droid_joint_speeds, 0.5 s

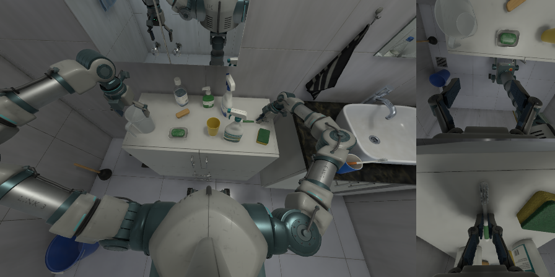R joints 95 45 -112 64 -59 67 -79, 600 -320 868, 1 34 -94, -100 3 0, 9. L joints -18 132 35 107 129 -85 36, 417 308 1160, 0 0 -100, 0 -100 0, 96. Torso joints 341. Base. Camera 80 1 1625, 45 1 -89, 2 -100 0

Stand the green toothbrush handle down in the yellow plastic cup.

[0.11, 0.03, 0.02, 0.06, -0.01, 0.10, 0.06, 1.00, 0.00, 0.00, 0.00, 0.00, 0.00, 0.00, 0.00, 0.00, 0.000, 0.000, 0.000, 0.000]
